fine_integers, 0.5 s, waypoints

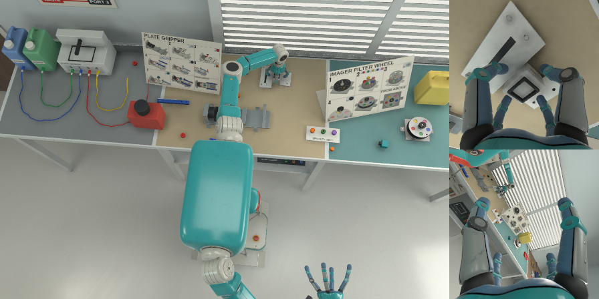R 419 -233 441, -10 99 -7, 92 12 36, 126, tips 0 -73 123, 72 0 123, 0 72 123, -72 0 123. L 207 763 32, 1 0 -100, 5 100 0, 69, tips 0 41 123, 42 0 123, 0 -41 123, -41 0 123. Base. Camera 147 -297 1814, -9 32 -94, 99 11 -6
41947,-23269,44118,-9610,-15752,-13644,12610,0,-7258,12321,7238,0,12328,0,7238,12328,-7237,0,12328,20732,76278,3249,746,31355,-1,6939,0,4129,12338,4152,0,12310,0,-4150,12310,-4150,0,12310,0,0,0

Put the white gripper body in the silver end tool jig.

41939,-23270,44118,-9604,-15756,-13648,12610,0,-7253,12323,7235,0,12329,0,7235,12329,-7235,0,12329,20743,76195,2943,737,31346,20,6987,0,4154,12350,4186,0,12313,0,-4183,12314,-4184,0,12313,-2,2,-6
